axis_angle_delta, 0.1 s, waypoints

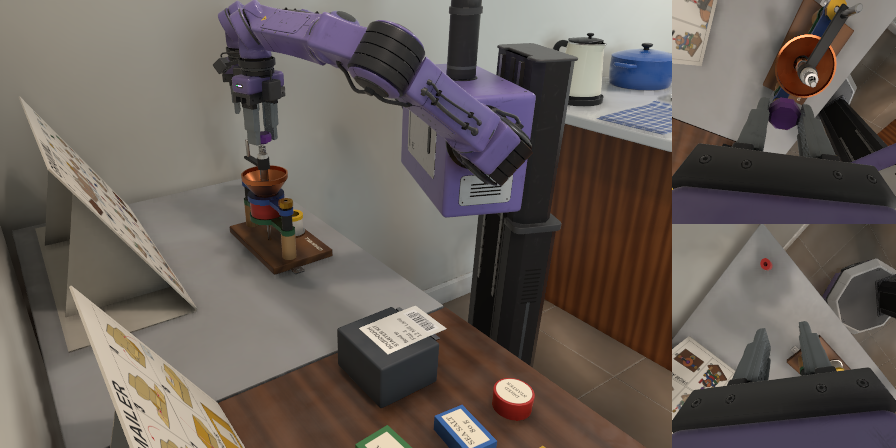R 499 -291 253, -2 -10 -99, -99 17 0, 37. L 471 36 276, 1 0 -100, -75 -66 -1, 36. Base. Camera 489 1142 613, -13 -89 -44, -99 16 -2

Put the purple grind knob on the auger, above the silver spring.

right position: 0.4 -4.3 -5.5; rotation: -0.34 0.03 -0.94 4.8; gripper: 4.0
left position: -1.4 -2.2 0.0; rotation: -0.15 0.08 -0.99 3.1; gripper: 2.6
base: 0.0 0.0 0.0
